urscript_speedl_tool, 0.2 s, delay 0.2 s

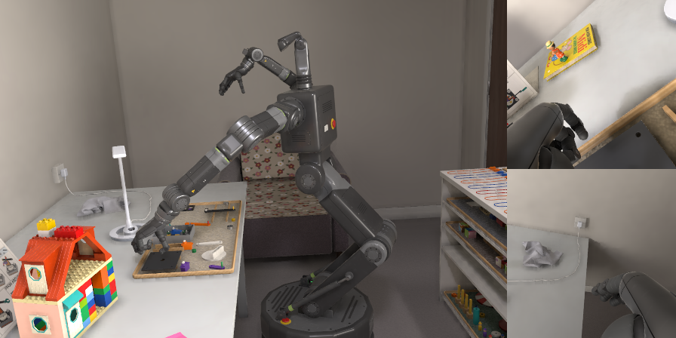R -122 217 2476, -12 91 -40, -96 0 29, 96, tips 15 -12 123, 21 106 124, 4 106 125, -13 107 122, -28 104 102. L -384 648 1522, -1 100 0, 100 1 -2, 35, tips 15 -13 111, 15 -81 112, 7 -44 74, -10 -40 66, -21 -39 60. Base. Camera 696, -2 24 97, 100 7 0

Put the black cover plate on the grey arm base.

speedl(in_tool([0.000, 0.000, 0.000, 0.00, 0.00, 0.00]), a=5) # right
rq_move(0) # right
set_thumb([0.000, 0.000, 0.000]) # right
set_index([0.000, 0.000, 0.000]) # right
set_middle([0.000, 0.000, 0.000]) # right
set_ring([0.000, 0.000, 0.000]) # right
set_little([0.000, 0.000, 0.000]) # right
speedl(in_tool([0.000, 0.001, 0.037, 0.00, 0.00, 0.00]), a=5) # left
rq_move(161) # left
set_thumb([0.000, 0.000, 0.000]) # left
set_index([0.000, 0.000, 0.000]) # left
set_middle([0.000, 0.000, 0.000]) # left
set_ring([0.000, 0.000, 0.000]) # left
set_little([0.000, 0.000, 0.000]) # left
set_base([0.000, 0.000, 0.00])
